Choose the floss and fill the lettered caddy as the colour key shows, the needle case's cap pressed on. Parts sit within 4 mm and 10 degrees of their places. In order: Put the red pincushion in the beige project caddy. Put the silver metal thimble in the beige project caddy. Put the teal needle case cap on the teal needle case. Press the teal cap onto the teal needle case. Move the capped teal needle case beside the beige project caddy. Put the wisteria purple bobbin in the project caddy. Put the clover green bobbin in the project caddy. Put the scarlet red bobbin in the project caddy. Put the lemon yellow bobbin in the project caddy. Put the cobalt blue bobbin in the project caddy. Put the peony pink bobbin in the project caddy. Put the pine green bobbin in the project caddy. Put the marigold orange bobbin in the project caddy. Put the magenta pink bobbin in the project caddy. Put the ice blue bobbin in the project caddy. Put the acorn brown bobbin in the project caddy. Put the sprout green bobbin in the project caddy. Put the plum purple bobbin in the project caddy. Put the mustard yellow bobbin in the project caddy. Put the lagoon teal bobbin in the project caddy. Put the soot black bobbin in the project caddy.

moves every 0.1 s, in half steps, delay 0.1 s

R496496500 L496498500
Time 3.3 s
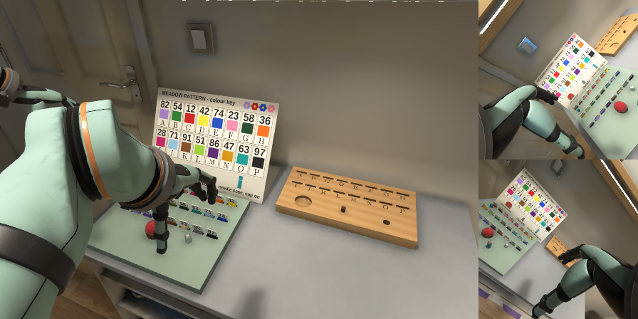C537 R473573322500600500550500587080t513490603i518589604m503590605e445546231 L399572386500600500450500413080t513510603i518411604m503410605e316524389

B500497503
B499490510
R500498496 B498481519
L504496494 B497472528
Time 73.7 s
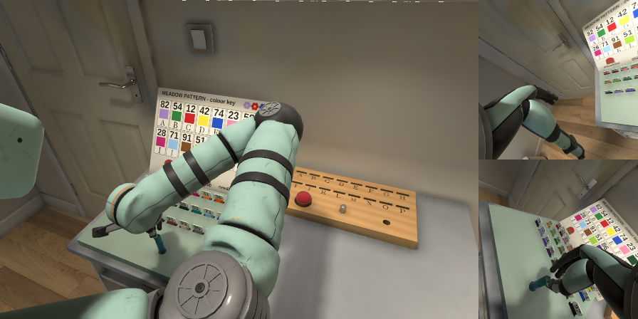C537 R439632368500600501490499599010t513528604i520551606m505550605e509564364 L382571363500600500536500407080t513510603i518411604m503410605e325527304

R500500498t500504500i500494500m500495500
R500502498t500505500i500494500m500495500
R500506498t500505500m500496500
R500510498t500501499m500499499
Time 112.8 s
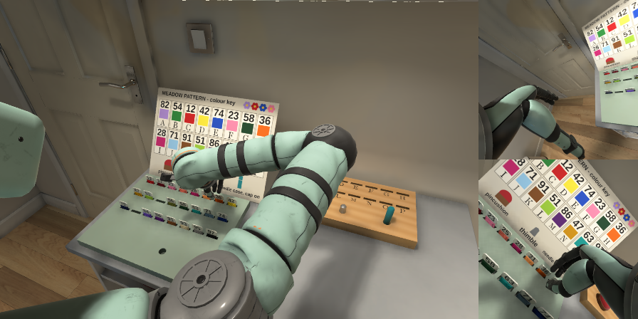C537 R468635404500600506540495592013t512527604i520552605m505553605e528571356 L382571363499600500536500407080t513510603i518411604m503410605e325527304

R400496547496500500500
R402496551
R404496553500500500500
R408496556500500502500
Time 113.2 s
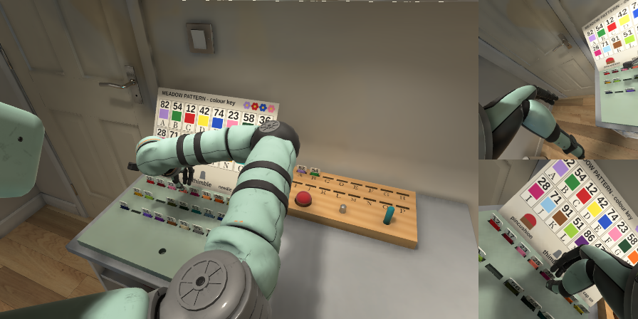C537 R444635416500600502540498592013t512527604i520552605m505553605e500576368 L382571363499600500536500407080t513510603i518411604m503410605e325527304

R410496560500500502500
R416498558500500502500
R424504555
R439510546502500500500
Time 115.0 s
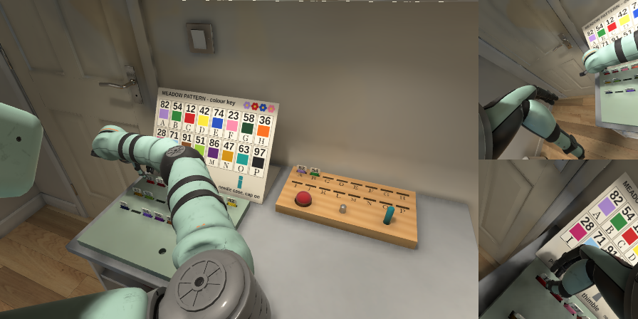C537 R415641436500600500541500591014t512526604i520552605m505553605e464586367 L382571363500600500536500407080t513510603i518411604m503410605e325527304

hold
R502508498
R504518498t500502500i500497500m500497500
R504518496t500504500i500495500m500495500
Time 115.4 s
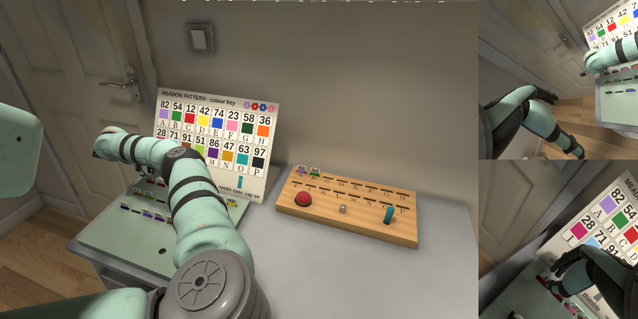C537 R415643436500600500541500591014t512526604i520552605m505553605e464586367 L382571363500600500536500407080t513510603i518411604m503410605e325527304

R504512496i500494500m500495500
R504506496t500504501i500494500m500494500
R502502496t500504501i500494500m500494500
Rt500505500i500495500m500495500
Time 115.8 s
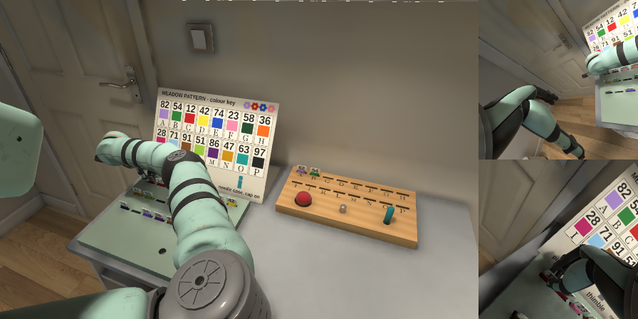C537 R416646436500600500541500591004t513530605i520546606m505546606e463588366 L382571363500600500536500407080t513510603i518411604m503410605e325527304

Rt500507499
Rt501507497i499496498m500497498
R502494498t501513495i498493497m499494496
R502484496t502519492i497491496m499491495
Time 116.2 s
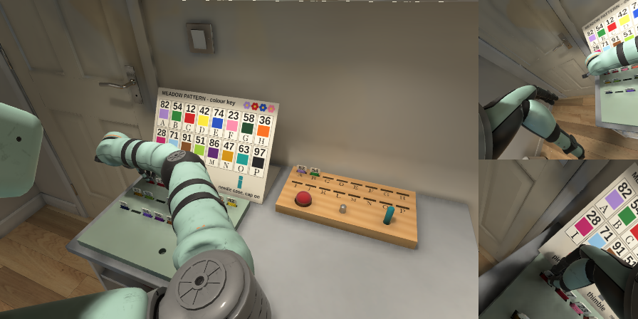C537 R416646436500600500541500591000t512532605i520541605m505543605e463588366 L382571363500600500536500407080t513510603i518411604m503410605e325527304

R502470496t503520491e498482500
R502452496i498493497
R506436494i499494497
R521438483
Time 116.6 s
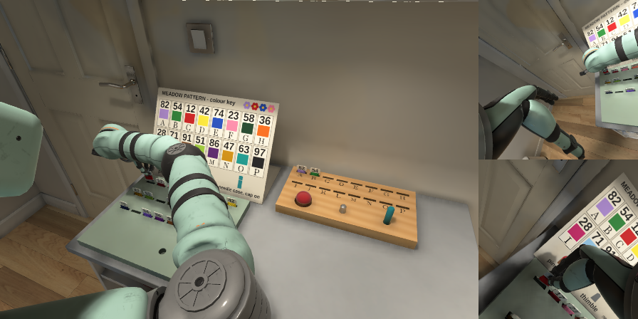C537 R416638436500600501541499591000t512533604i519540605m506542605e464584367 L382571363500600500536500407080t513510603i518411604m503410605e325527304

R540446473
R563462458
R582476446
R592488440e610472498
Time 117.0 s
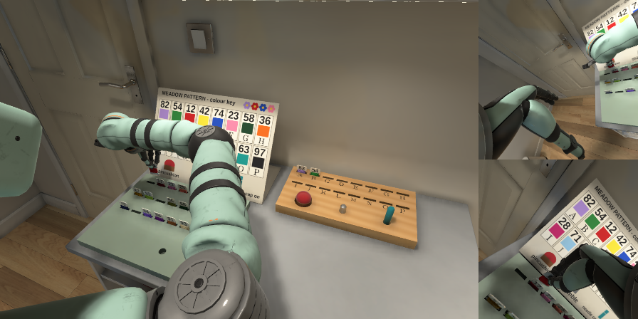C537 R428628428500600502540499591000t512533604i519540605m506542605e485575370 L382571363500600500536500407080t513510603i518411604m503410605e325527304

R594494441
R592498442
R594500445
R596498447i499495498m498491495
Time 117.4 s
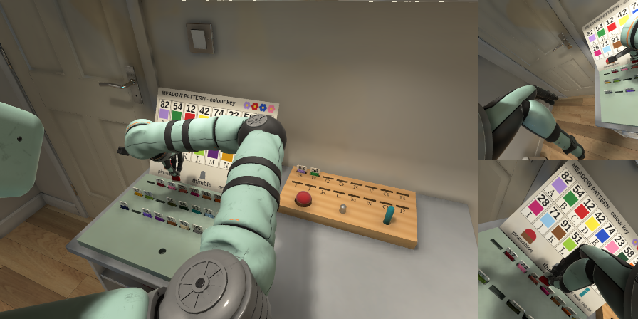C537 R446628417499600502540499592000t512533604i519540605m506542605e502571367 L382571363500600500536500407080t513510603i518411604m503410605e325527304

R598498451
R600498453
R599498455
R601498461
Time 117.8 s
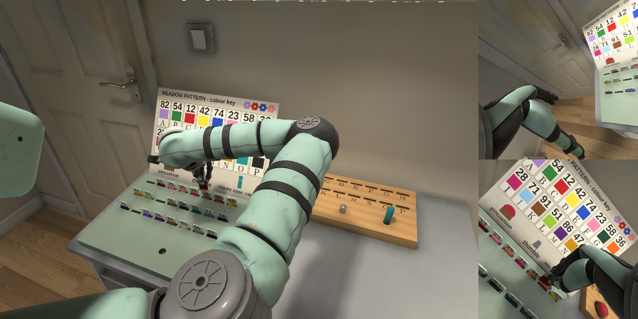C537 R467628407499600501540499591000t512533604i520540605m504542605e524569358 L382571363500600500536500407080t513510603i518411604m503410605e325527304

R603498465
R604498469
R604498473498502500500
R604498481
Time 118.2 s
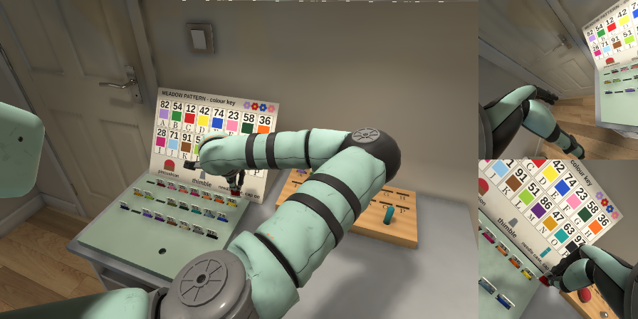C537 R492628399499600501541500591000t512533604i520540605m504542605e545566338 L382571363500600500536500407080t513510603i518411604m503410605e325527304

R605498487
R606496498
R606496506
R603496515
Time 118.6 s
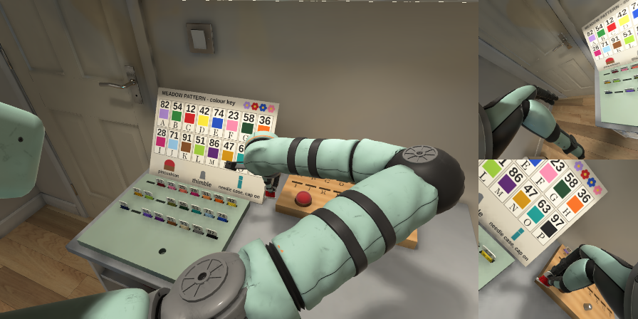C537 R513628398499600500541500591000t512533604i520540605m504542605e552563325 L382571363500600500536500407080t513510603i518411604m503410605e325527304

R600496527
R596496537
R591496547
R586496558
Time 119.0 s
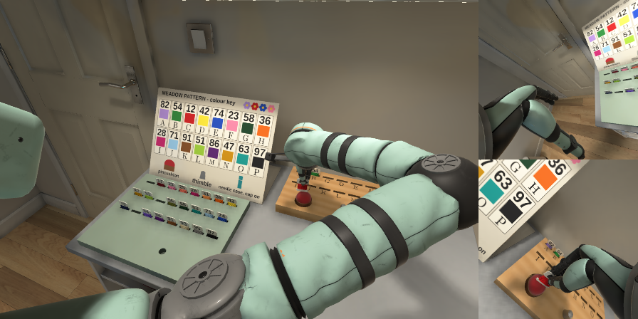C537 R537628406499600500541501591000t512533604i520540605m504542605e554562318 L382571363500600500536500407080t513510603i518411604m503410605e325527304

R578496566
R565498569
R555498566e478520559
R542502557
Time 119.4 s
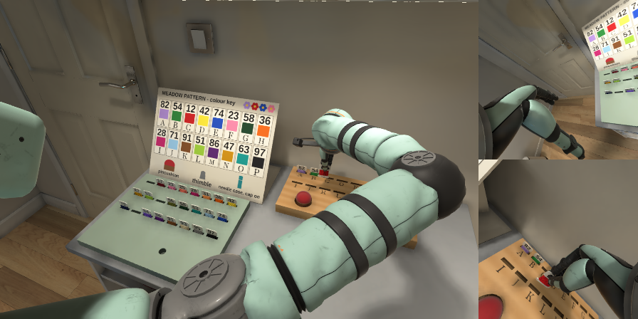C537 R552628419499600499541501591000t512533604i520540605m504542605e553565324 L382571363499600500536500407080t513510603i518411604m503410605e325527304

R527504546
R516510531
R507510517
R500506506
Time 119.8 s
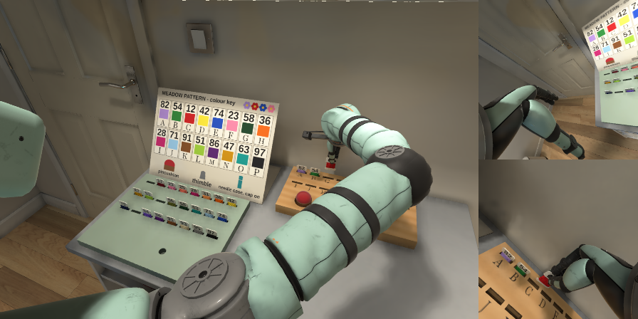C537 R559631428499600500541501591000t512533604i520541605m504542605e548570334 L382571363499600500536500407080t513510603i518411604m503410605e325527304

R496500500500500498500
Rt504519492i497494497m500491494
hold
hold
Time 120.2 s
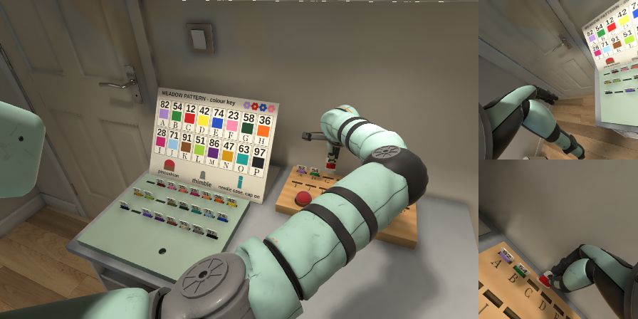C537 R558631429500600500541500591000t512533604i519541605m504542604e548570335 L382571363500600500536500407080t513510603i518411604m503410605e325527304

hold
hold
R494494498
hold
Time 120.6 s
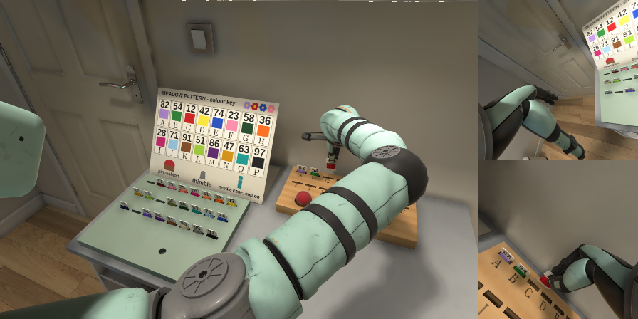C537 R558631429500600500541500591000t512533604i519541605m504542604e548570335 L382571363499600500536500407080t513510603i518411604m503410605e325527304

R496496498
hold
R498496498
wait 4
R500506498506504502500
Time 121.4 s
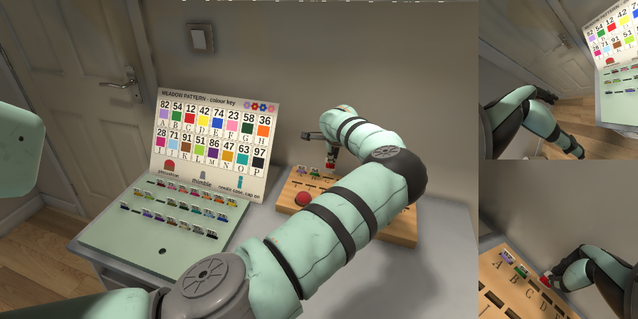C537 R558631429500600500541500591000t512533604i519541605m504542604e548570335 L382571363499600500536500407080t513510603i518411604m503410605e325527304

R500516496510506505500
R500522494512506505500
R498522496510504505500t503519492m501492496
R498520498506502502500
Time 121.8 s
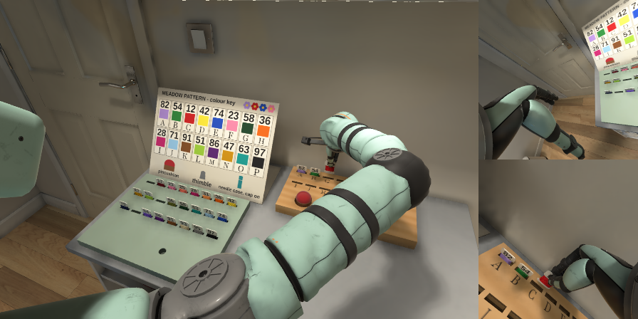C537 R558636429497600506545496589000t512533604i519541605m504542604e549571333 L382571363499600500536500407080t513510603i518411604m503410605e325527304

R498518498
R498514498
R498510498
R498508496
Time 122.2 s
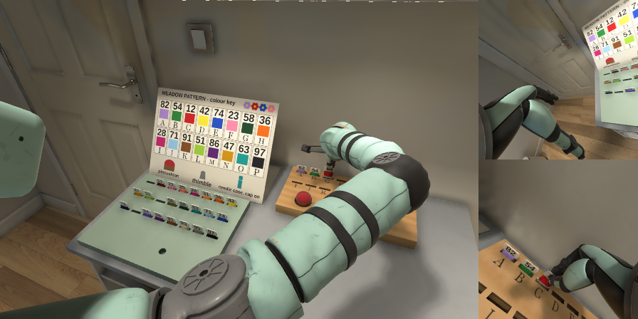C537 R558640429496600508545495589000t512533604i519541605m507542605e549573334 L382571363500600500536500407080t513510603i518411604m503410605e325527304

R498510496
R498508498
R498504498
hold
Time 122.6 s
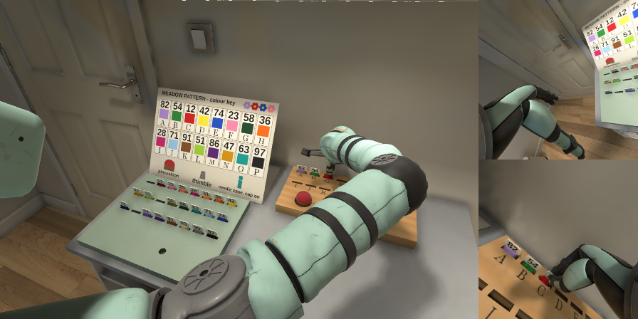C537 R558643429496600508545495589000t512533604i519541605m507542605e549574335 L382571363499600500536500407080t513510603i518411604m503410605e325527304

hold
R496496498
hold
R498496498t502515494i500497499m498493496
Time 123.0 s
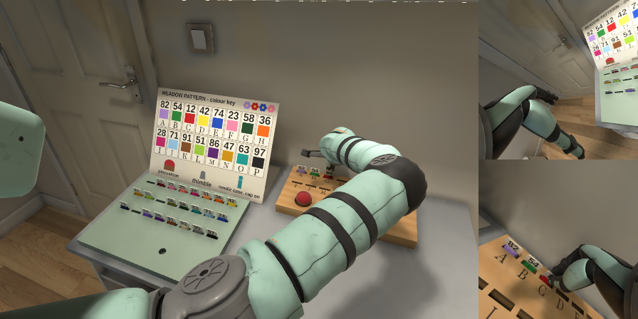C537 R558643429496600508545494589000t512533604i519541605m507542605e549574335 L382571363499600500536500407080t513510603i518411604m503410605e325527304

Rt501505499i500499500m499498499
R498498498t500499500i500501500m500501500
Rt500499500m500501500
Rt500499500i500502501m500502500
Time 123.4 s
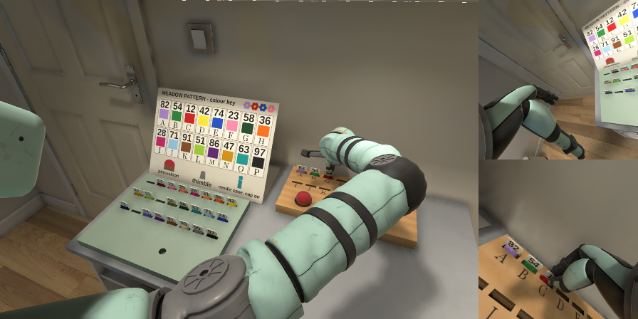C537 R558643429496600508545495589000t512531605i519541605m507543605e549574335 L382571363499600500536500407080t513510603i518411604m503410605e325527304

R498494498t500499500i500503501m500503500
R498490498t500495500i500508501m501507500
R498482498t501492499i500513499m500509500
R496472494t501495499i501510500m499507500
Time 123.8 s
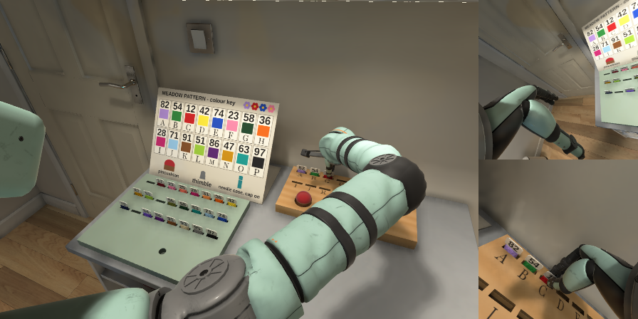C537 R558643429496600508545495589006t512528605i519545606m507548605e549573334 L382571363499600500536500407080t513510603i518411604m503410605e325527304

R489466483t501499500i501506499
R478464468m499501500
R460472449498500500500
R443484434t500501500
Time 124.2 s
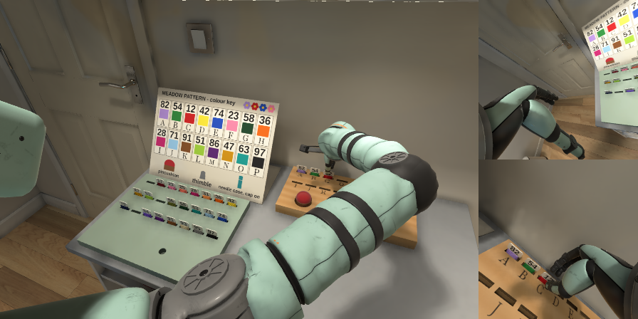C537 R555636424497600508545494589015t513525605i520553606m506553605e552568328 L382571363499600500536500407080t513510603i518411604m503410605e325527304

R431492429498498500500
R423496430496498500500
R416498438494498500500m499500500
R410498445494498500500
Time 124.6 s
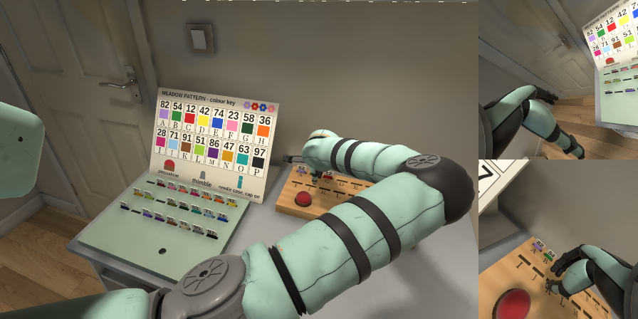C537 R541635412497600507545495589015t513526604i520553606m506553605e554565321 L382571363499600500536500407080t513510603i518411604m503410605e325527304

R405498455496498500500
R400496465496496500500
R397496477494496500500
R395498488e474512560
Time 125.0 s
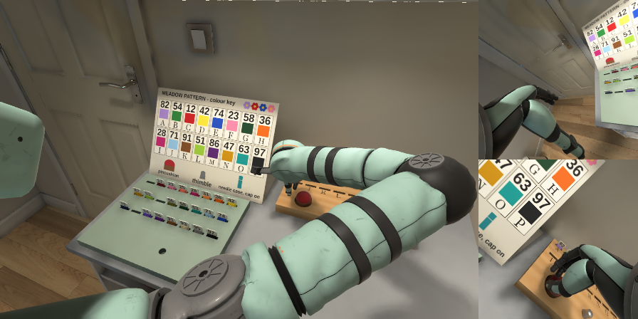C537 R521635402498600504543497590015t513526604i520553606m505553605e553565322 L382571363499600500536500407080t513510603i518411604m503410605e325527304

R394498498496498498500
R397498509496498498500
R407502513
R419504516498498500500
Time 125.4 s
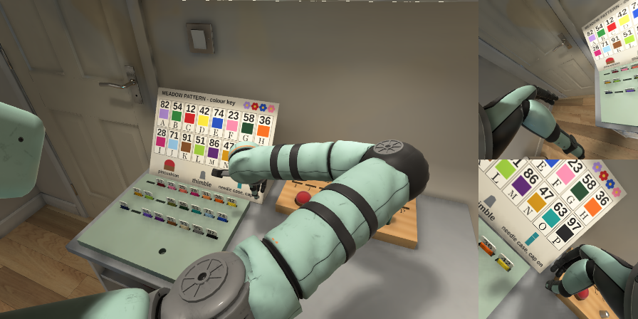C537 R496636402499600501541499591015t513526604i520553606m505553605e544569340 L382571363499600500536500407080t513510603i518411604m503410605e325527304

R435510515
R453516513
R472518506
R488514501
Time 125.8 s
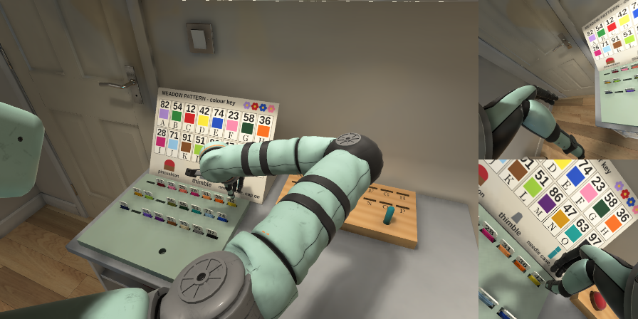C537 R484638406500600500541500591015t513526604i520553606m505553605e537572348 L382571363499600500536500407080t513510603i518411604m503410605e325527304

R496506500
hold
hold
hold
hold
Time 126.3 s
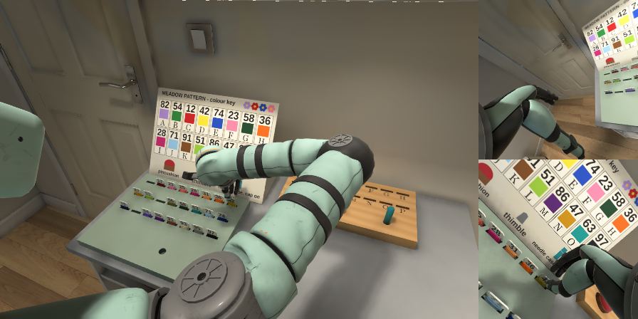C537 R483641406499600500541500591015t513526604i520553606m505553605e536574350 L382571363500600500536500407080t513510603i518411604m503410605e325527304

hold
hold
R502498498
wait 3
R498508496
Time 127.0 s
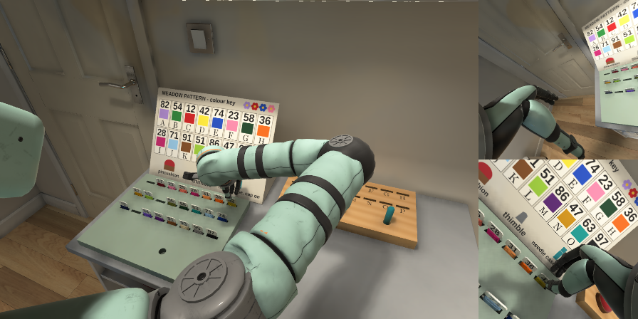C537 R483641406499600500541500591015t513526604i520553606m505553605e536574350 L382571363500600500536500407080t513510603i518411604m503410605e325527304

R496518496t500503500i500496499m500498500
R496518496t500505500i500493499m500496500
R498512498t500505500
R498506498t500505500i500495500m500496500
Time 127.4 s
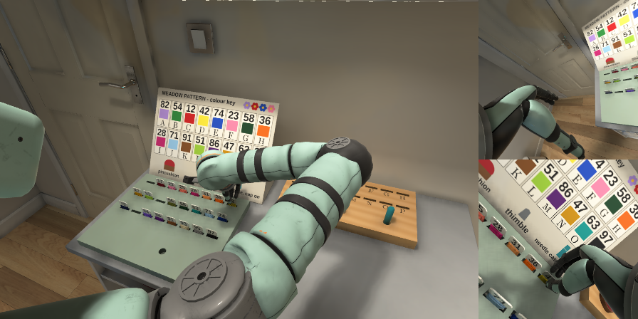C537 R483644406500600500541500591010t513528605i520550605m505551605e536576350 L382571363500600500536500407080t513510603i518411604m503410605e325527304

Rt500505500i500496500m500496500
R500498498t500505500i500496500m500496500
Rt500505500i500496500m500496500
Rt500500499i501500500m500496500
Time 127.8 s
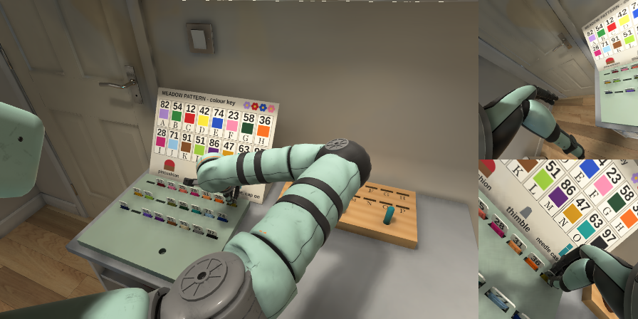C537 R482646406499600500541500591000t513533605i520545605m505546605e536576351 L382571363500600500536500407080t513510603i518411604m503410605e325527304

R500496498t500505498i499497499m500499499
R500486498t501512495i498494497m500497497
R498472498t502519492i497491496m500494496
R498452496t502519492m499493496
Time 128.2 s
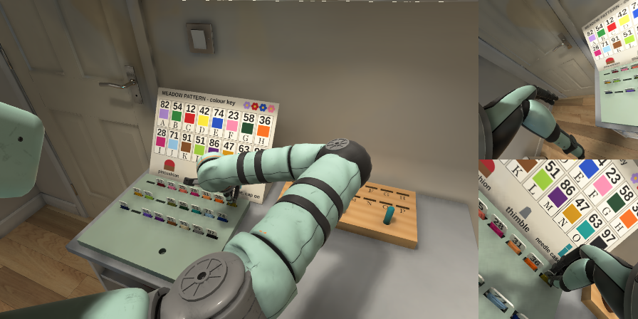C537 R483644406500600500541500591000t513535604i520543605m505545604e536575350 L382571363500600500536500407080t513510603i518411604m503410605e325527304

R502438496i498491496
R517438487
R536444478
R564460472
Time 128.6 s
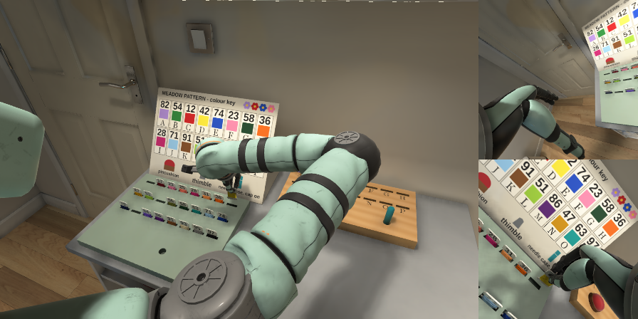C537 R484634405499600500541500591000t512535604i520543605m504545604e538570347 L382571363500600500536500407080t513510603i518411604m503410605e325527304

R588476470
R600486479
R605494491
R604496505498502498500
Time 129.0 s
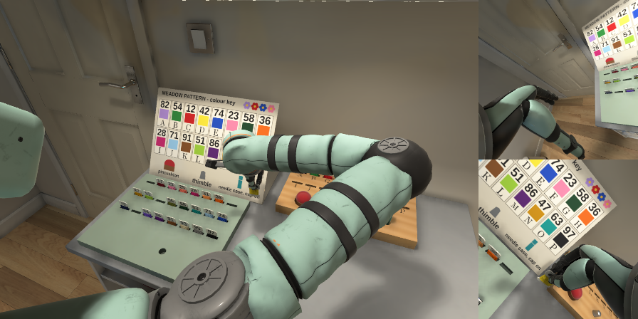C537 R502628400499600501541500591000t512535604i520543605m504545604e549565332 L382571363500600500536500407080t513510603i518411604m503410605e325527304

R603496515
R602496525
R600496531
R598496535
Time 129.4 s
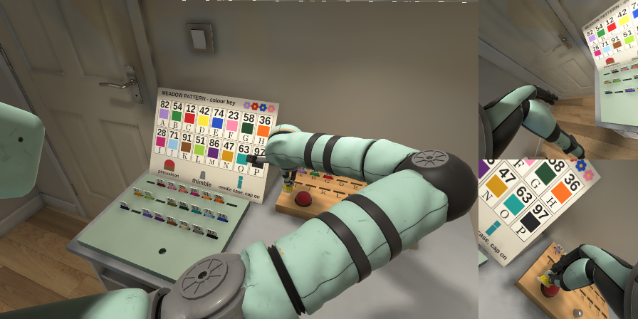C537 R525628403500600499541501591000t512535604i520543605m504545604e554563321 L382571363500600500536500407080t513510603i518411604m503410605e325527304

R595498539
R593496545
R589496548
R583498546e487512535
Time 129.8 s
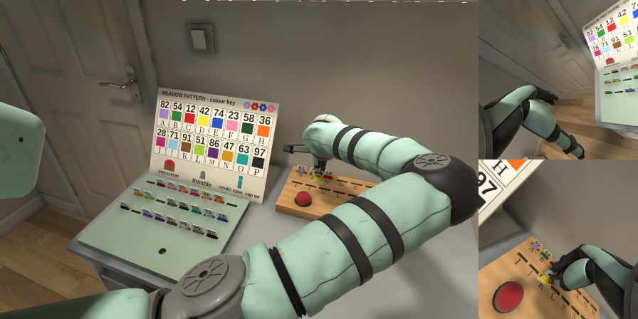C537 R549628413499600499541501591000t512535604i520543605m504545604e553565322 L382571363500600500536500407080t513510603i518411604m503410605e325527304

R573500543
R558500536
R544506527
R527510518
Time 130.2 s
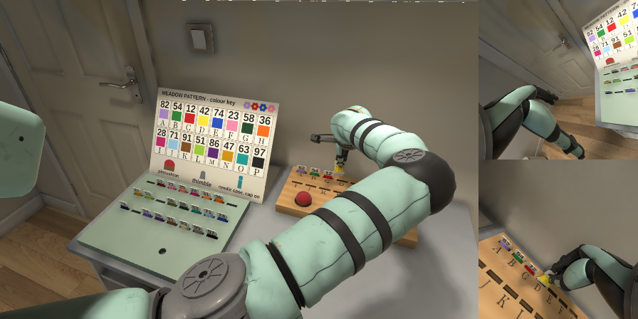C537 R563629422499600499541501591000t512535604i520543605m504545604e551567328 L382571363499600500536500407080t513510603i518411604m503410605e325527304

R511510509
R502504502
R500498500
hold
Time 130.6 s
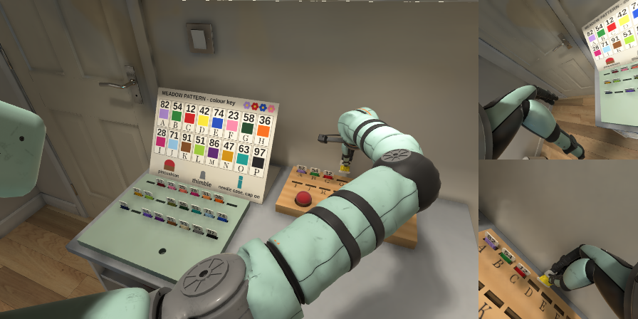C537 R568631424500600500541501591000t512535604i520543605m504545604e550569331 L382571363499600500536500407080t513510603i518411604m503410605e325527304

Rt503517493i497490496
hold
hold
hold
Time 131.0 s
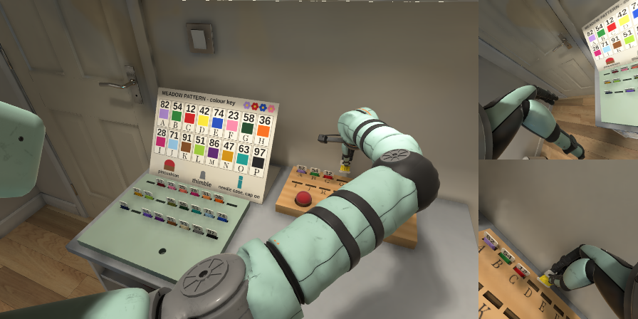C537 R568631425500600500541500591000t512535604i520543605m504545604e550569331 L382571363499600500536500407080t513510603i518411604m503410605e325527304

hold
R496496496
R494496496
hold
hold
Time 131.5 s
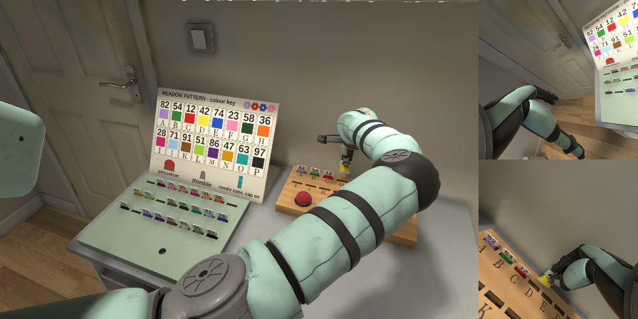C537 R567631424500600500541500591000t512535604i520543605m504545604e550569331 L382571363499600500536500407080t513510603i518411604m503410605e325527304

hold
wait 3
R498504496506506500500
R498516496512512501500
R498520494512512501500
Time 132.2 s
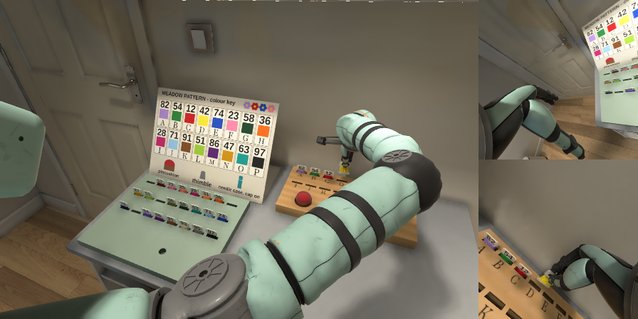C537 R567633424500600502544498590000t512535604i520543605m504545604e550569331 L382571363500600500536500407080t513510603i518411604m503410605e325527304

R498522494510510501500
R498522496506506500500i497489495
R498518496
R498514496
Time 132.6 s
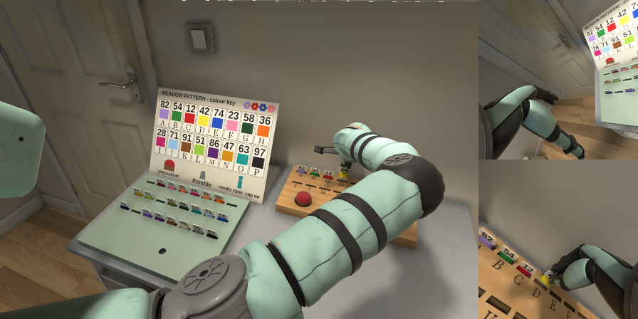C537 R567639424500600508550493587000t512535604i519543605m504545604e551571330 L382571363499600500536500407080t513510603i518411604m503410605e325527304

R498510498
R498508498
R498508498
R498506498
